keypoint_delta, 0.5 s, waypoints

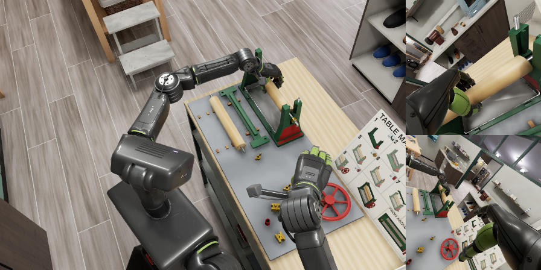R 162 835 429, 12 94 32, 35 -34 87, 96, tips 15 -12 123, 21 106 124, 4 106 125, -13 107 122, -28 104 102. L 155 1149 991, 1 100 0, -93 0 -37, 37, tips 15 -20 124, 22 -71 125, 4 -71 126, -13 -72 121, -27 -70 109. Base. Camera 1310, -9 82 56, 99 11 0

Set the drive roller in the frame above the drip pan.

R500500500 L500536501514499506485499494t499468490i500515496m501509497r500504500l500502500 B500500500
